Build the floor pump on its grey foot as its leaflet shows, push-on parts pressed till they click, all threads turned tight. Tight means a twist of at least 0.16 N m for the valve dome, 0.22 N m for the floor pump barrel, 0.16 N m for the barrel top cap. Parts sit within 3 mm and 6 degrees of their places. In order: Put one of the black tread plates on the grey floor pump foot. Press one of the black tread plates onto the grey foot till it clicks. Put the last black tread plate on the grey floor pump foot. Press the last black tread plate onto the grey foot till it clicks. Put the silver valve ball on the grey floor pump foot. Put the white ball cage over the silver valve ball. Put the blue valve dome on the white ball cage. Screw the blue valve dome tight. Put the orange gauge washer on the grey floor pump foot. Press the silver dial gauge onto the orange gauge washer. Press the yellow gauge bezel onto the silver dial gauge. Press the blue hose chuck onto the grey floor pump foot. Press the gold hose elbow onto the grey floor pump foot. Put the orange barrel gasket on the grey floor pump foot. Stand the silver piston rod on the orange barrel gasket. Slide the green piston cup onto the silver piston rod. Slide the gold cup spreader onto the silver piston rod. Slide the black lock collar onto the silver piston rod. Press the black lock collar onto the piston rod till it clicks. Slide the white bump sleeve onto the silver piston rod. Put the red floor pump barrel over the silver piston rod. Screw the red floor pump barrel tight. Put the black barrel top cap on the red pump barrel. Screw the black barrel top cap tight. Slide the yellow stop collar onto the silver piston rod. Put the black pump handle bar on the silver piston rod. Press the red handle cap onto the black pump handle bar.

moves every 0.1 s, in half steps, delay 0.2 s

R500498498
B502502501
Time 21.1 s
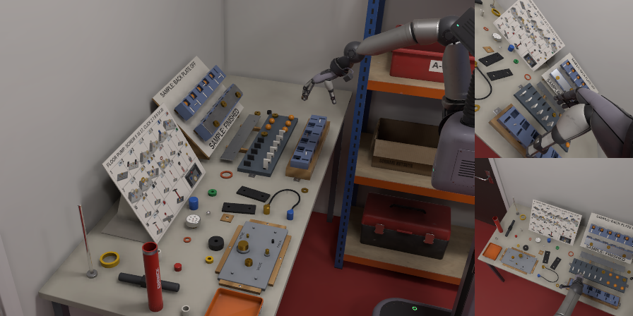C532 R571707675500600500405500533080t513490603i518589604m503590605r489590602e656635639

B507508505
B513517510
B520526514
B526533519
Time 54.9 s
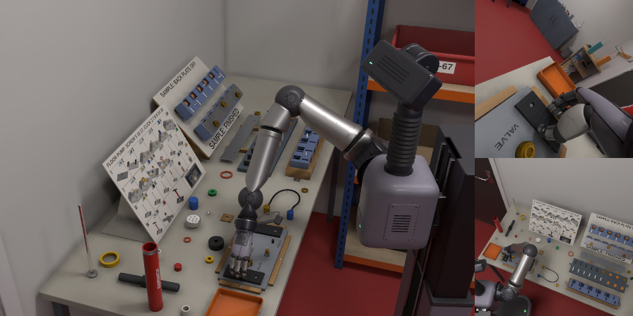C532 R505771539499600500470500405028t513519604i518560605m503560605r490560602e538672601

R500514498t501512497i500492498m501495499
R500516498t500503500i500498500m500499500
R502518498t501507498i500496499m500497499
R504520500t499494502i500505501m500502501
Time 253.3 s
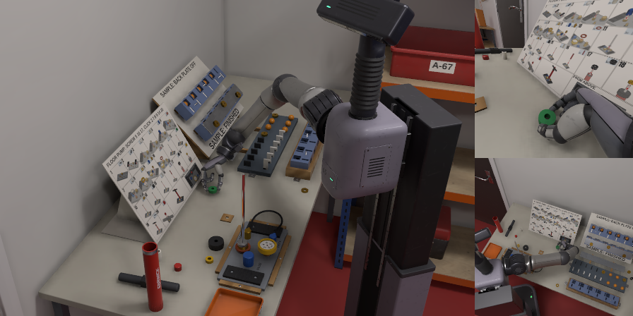C532 R480774643506579439401500489016t513519604i513557605m506537557r492534552e540685651

R500476496
hold
R502494498
hold
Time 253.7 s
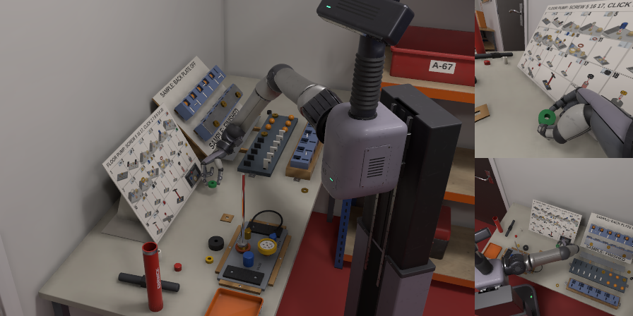C532 R479769643506579439401500489016t513518604i513557605m506537557r492535551e536676650

hold
hold
R505482478500488500500
R510466457500474500500
R516450437500460500500
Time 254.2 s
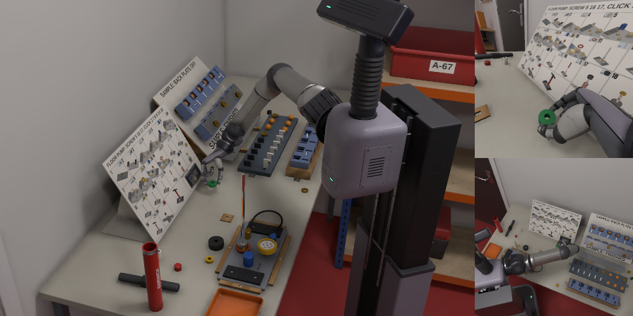C532 R480769643506579439401500489016t513518604i513557605m506537557r492535551e535676650

R520442425500454500500
R522438421500450500500
R523436419500448500500t501506500i501493499e456430467
R523434417500448500500t501507499m500500499
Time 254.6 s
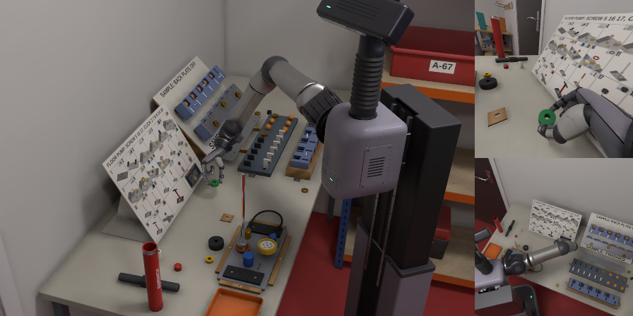C532 R482763635517579441404500472016t513519604i513557605m506537557r492535551e530668648

R523434417500448500500i501492498r500500499
R523432417498448500500t500508498m500501498
R523432419498448500500i501492498r500501498
R522430421498448500500
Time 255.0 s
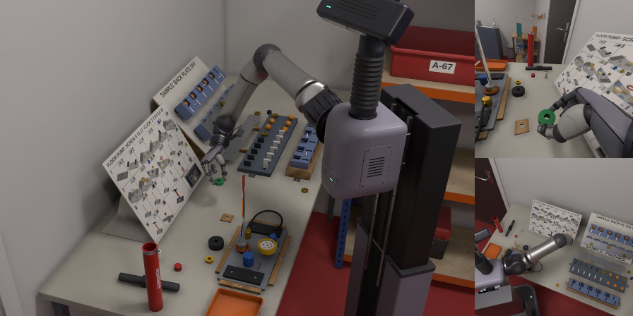C532 R486753623532579448415500447015t513519605i513557606m506537556r492535550e524656643

R522430421500448498500m500500499
R522430421500448498500
R522430421500448498500
R522428421498448500500
